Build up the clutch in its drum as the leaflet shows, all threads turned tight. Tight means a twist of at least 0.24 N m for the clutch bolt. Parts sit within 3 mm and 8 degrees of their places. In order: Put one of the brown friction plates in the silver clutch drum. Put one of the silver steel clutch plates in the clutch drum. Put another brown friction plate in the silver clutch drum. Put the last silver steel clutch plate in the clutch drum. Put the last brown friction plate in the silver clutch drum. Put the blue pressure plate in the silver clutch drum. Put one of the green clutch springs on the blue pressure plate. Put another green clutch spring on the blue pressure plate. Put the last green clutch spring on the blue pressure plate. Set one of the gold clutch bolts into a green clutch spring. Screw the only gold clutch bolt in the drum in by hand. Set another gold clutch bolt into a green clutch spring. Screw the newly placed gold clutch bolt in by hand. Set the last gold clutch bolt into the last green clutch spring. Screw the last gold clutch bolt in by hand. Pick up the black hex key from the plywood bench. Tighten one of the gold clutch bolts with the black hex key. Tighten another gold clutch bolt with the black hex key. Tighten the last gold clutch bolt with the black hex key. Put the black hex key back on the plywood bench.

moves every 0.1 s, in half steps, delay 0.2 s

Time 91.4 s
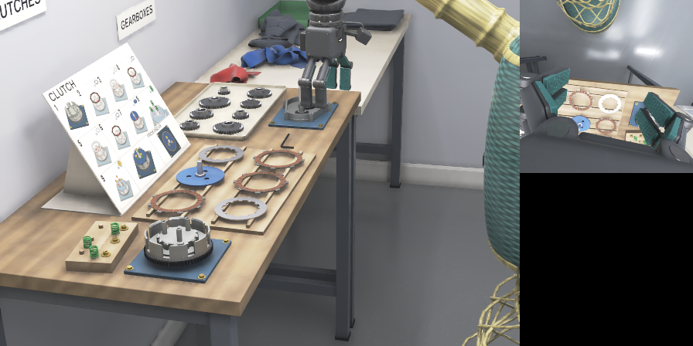C523 R530631657500600500455500411112e572581769

hold
B501500504
B504500514
B509500528
R498502496 B513500541
B516501553
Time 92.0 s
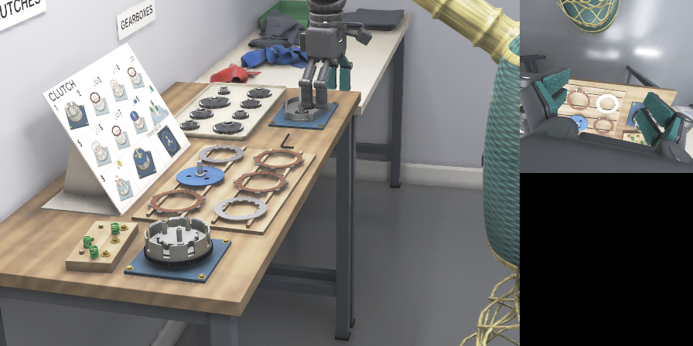C523 R529631654500600500457500409112e570581768

B519501563
B521501568
R498500499 B522502572
B523502573
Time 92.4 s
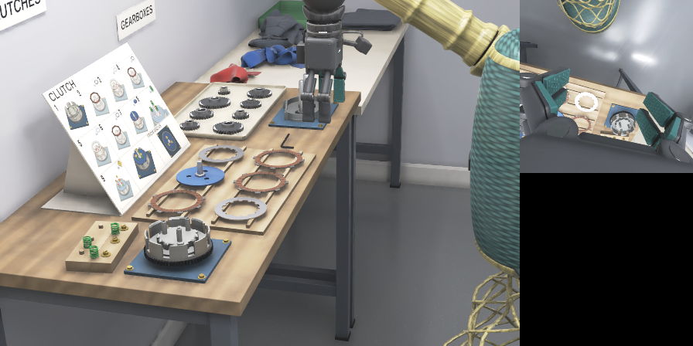C523 R527631633500600500473500404112e549581755

B523502571
B521501565
B518501558
B515501549
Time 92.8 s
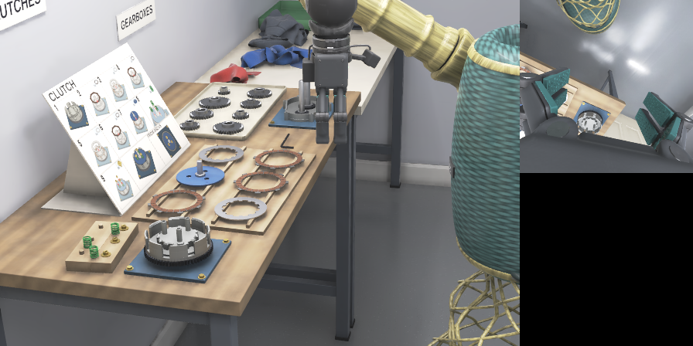C523 R529631608501600500495500400112e524580731

B511501537
R500500503 B507500523
B503500510
R499498504
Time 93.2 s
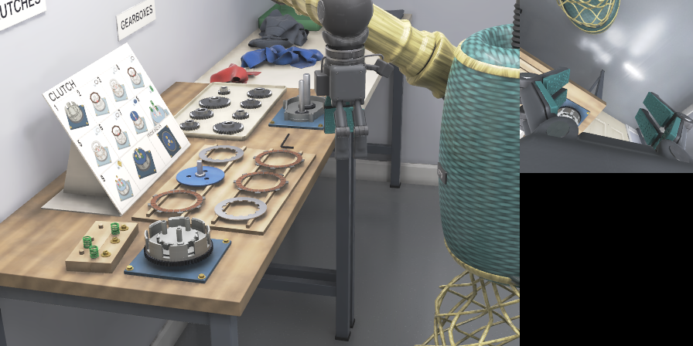C523 R533631593500600501508501400112e511580712

hold
hold
R501500498
hold
hold
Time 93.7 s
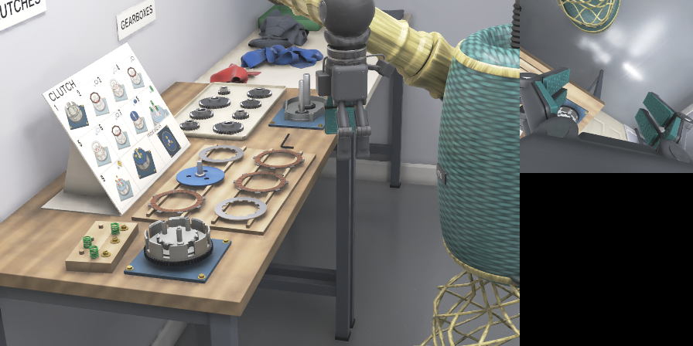C523 R533631592500600500509500400112e509581710

hold
R497500515500506500460
R492504534500516500460
R485512564500532500460
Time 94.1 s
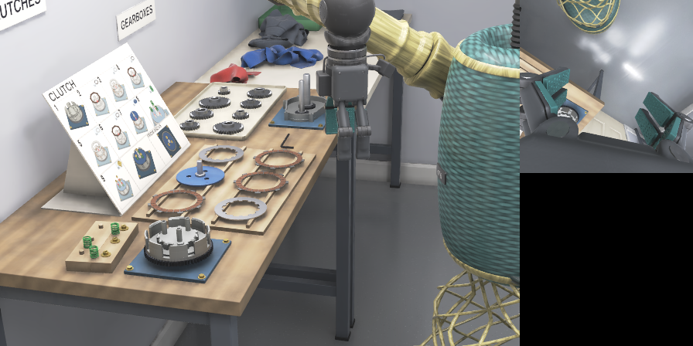C523 R533631592500600500509500400112e509581710

R479522589499544502460
R475530605499550502460
R473536614500554500475
R473538614500556500500
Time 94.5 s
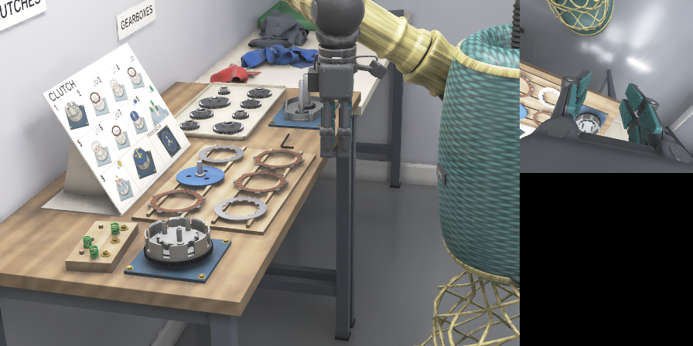C523 R530634605500600500487500401060e509579724

R473538611502556501500
R474538610502556501500
R475540611500556500500
R474540613499556502500
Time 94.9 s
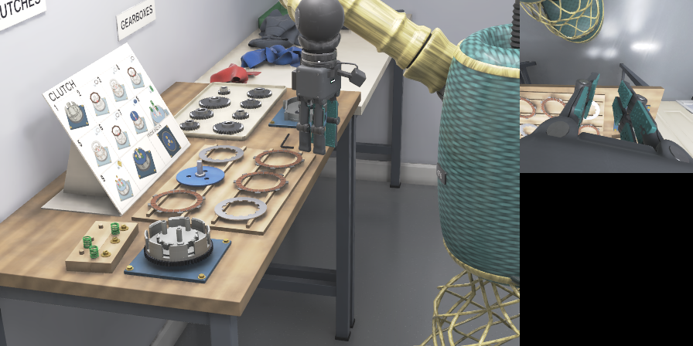C523 R523643632499600500443499418035e511578749

R475540611500554503500
R475542608500554503500
R474542610500556500500
R473544611499556502500
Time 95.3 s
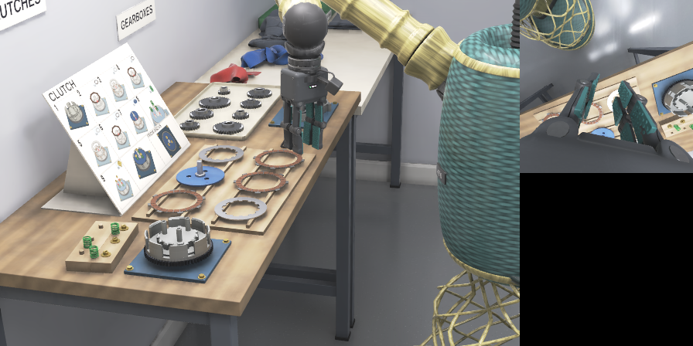C523 R517653657497600500414497448035e518580774

R473544607499554502500
R477540595499548502500e541534582
R482538581502542501500e534534572
R486530557502530501500
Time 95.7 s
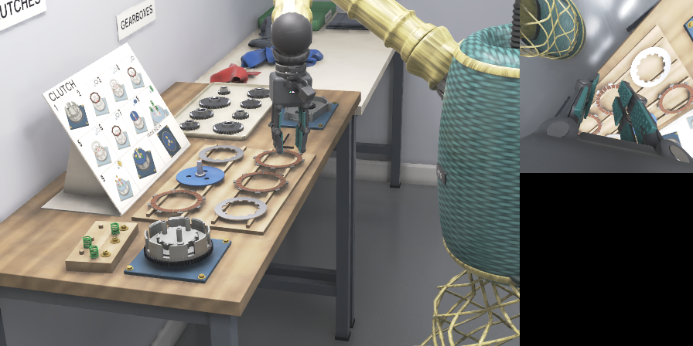C523 R511662681497600499401497488035e528585797

R493520530502518501500
R497508510502508501500
hold
R500500500500500500500
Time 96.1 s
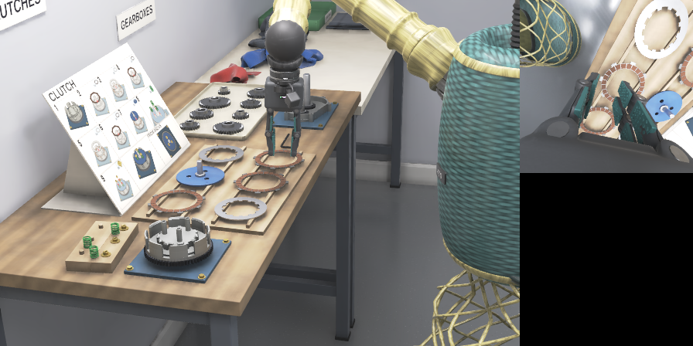C523 R508668691496600500400496507035e534591808

hold
hold
R498508499
R500520500500502500500
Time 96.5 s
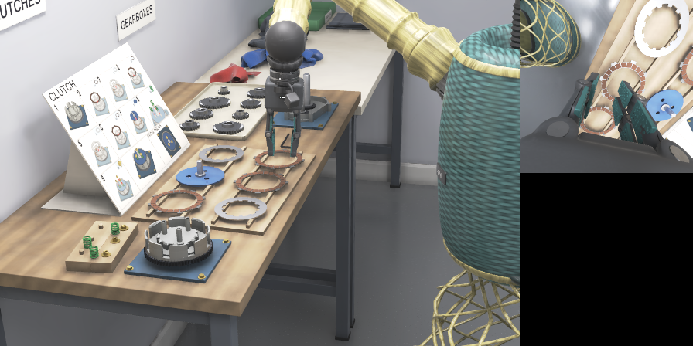C523 R508668692496600500400496508035e534591809

R499538502
R500552503500502500500
R500558503500504500500
R500556503500504500500
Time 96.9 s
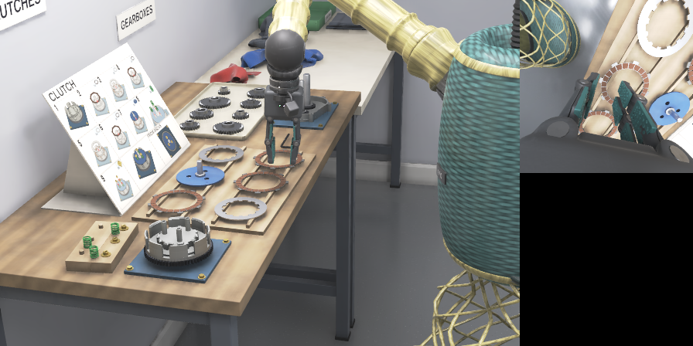C523 R508675692496600500401496509035e533592808

R499544502
R500532500
R501520498
R501508498
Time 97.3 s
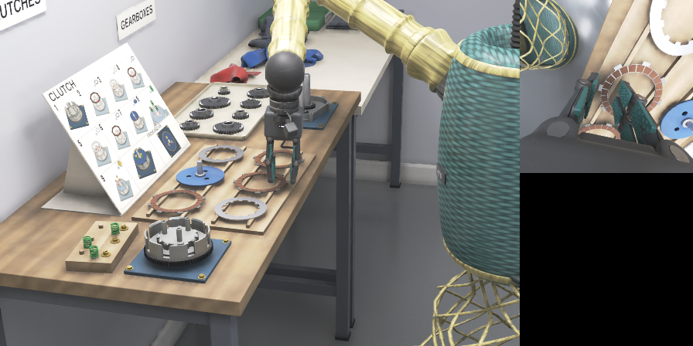C523 R508686693496600500401496511035e530596808

R501502498
R500502500
hold
R500502500500500500465
hold
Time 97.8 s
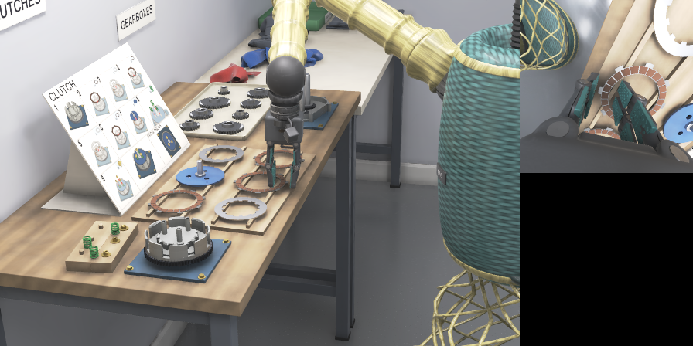C523 R508687693496600500401496511035e529597807

hold
hold
hold
hold
R503492500
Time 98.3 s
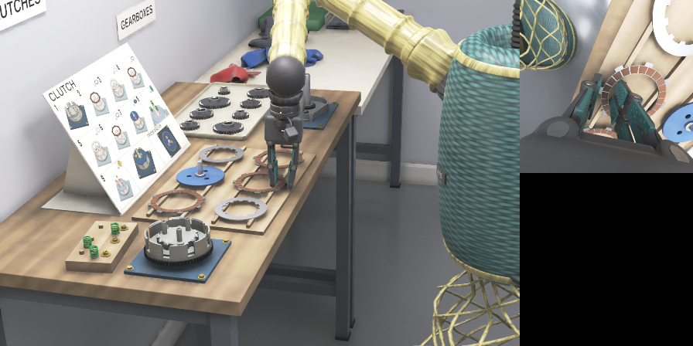C523 R508687693495600500401495511025e529597808

R503482500
R501470498
R500466497
R494470488e499490492
R487476473500502500500e485490477
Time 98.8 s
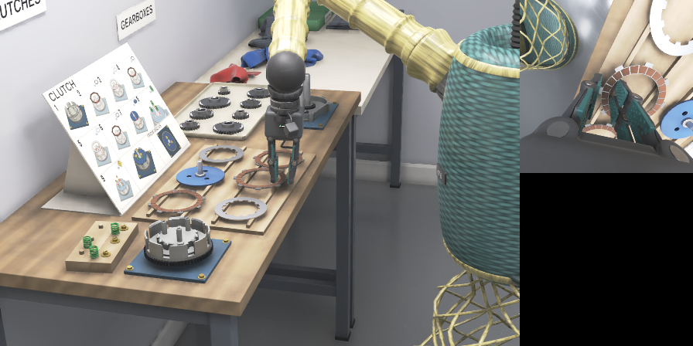C523 R508684693496600500401496511025e530596808

R475476447500504500500e469478447
R462470423500504500500e458470422
R454468407500506500500e453470408
R452470403500506500500e454474404
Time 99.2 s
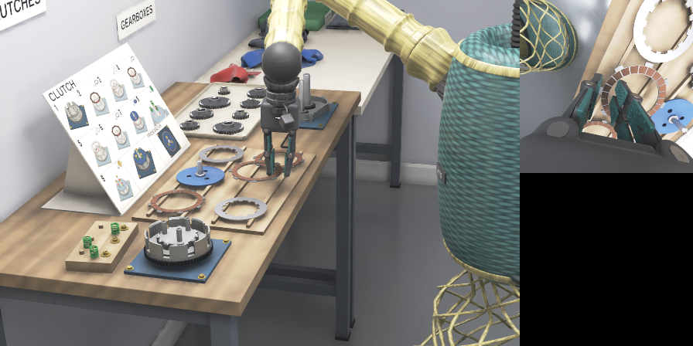C523 R505678687496600500401496513025e527592802

R452470400499504502500e456476401
R450470399499504502500e461480404
R450472399499506502500e463484401
R450474399499506502500e468490402
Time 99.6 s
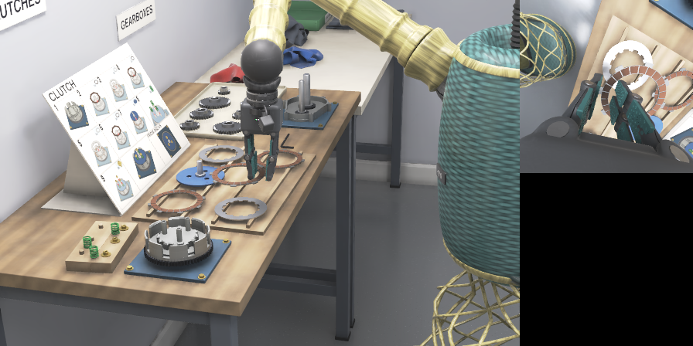C523 R495671666497600501401496517025e517586781

R450484399499506502500
R450494399499506502500
R449500398
R449504398498504503500
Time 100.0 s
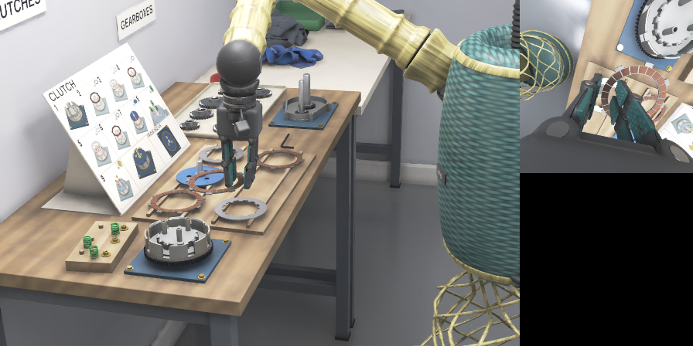C523 R485666643497600501402497521025e510584758

R453510408498506503500
R461514424
R474516448500502503500
R484514471500502503500
